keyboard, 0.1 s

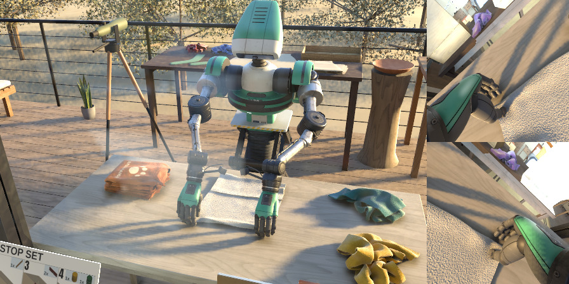R -99 917 1215, 1 100 5, -31 5 -95, 31, tips 15 24 125, 21 70 126, 4 70 125, -12 70 122, -27 72 109. L 139 915 1143, 2 100 6, 34 -7 94, 31, tips 15 -24 124, 21 -70 125, 4 -70 125, -13 -70 122, -27 -72 109. Base. Camera 1733, -2 45 89, 100 4 0

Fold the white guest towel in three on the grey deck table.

R> x11 index 0 -1 0 L> x9
